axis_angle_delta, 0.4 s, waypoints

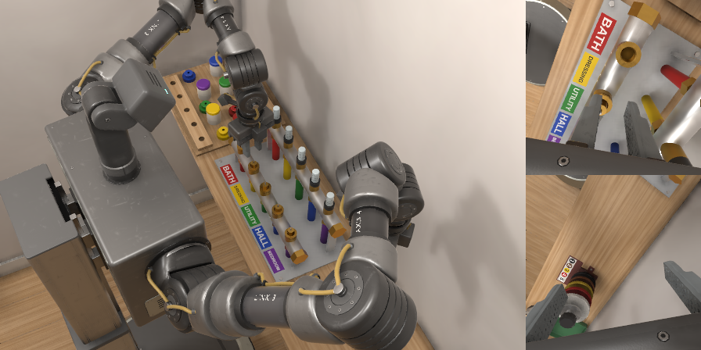R 405 -337 387, 0 0 -100, 76 65 0, 110. L 409 167 155, 0 -1 -100, 99 15 0, 27. Base. Camera -54 -722 1422, 28 51 -81, 87 -50 -1

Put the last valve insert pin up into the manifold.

right position: 0.0 0.2 0.0; rotation: -0.99 0.16 0.00 0.1
left position: 4.9 12.9 -1.5; rotation: -0.16 -0.07 0.98 23.3
base: 0.0 0.0 0.0
